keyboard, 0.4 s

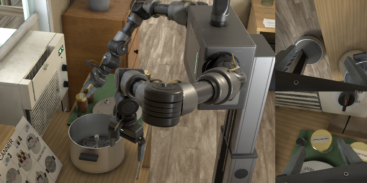R -240 1198 1750, -61 77 -18, -29 0 96, 71. L -20 965 1052, 0 100 0, -80 0 59, 110. Base. Camera 1334, 1 56 83, 100 -2 0

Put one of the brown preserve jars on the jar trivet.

R> a6 f7 s1
